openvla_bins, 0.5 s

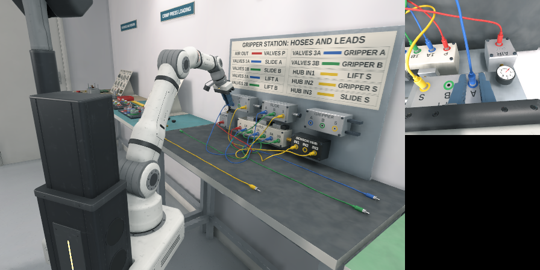R 143 -172 1311, 39 75 53, -57 -25 78, 21. Base. Camera 408, 2 -95 -30

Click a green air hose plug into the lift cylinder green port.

70 122 103 129 76 113 48 128 128 128
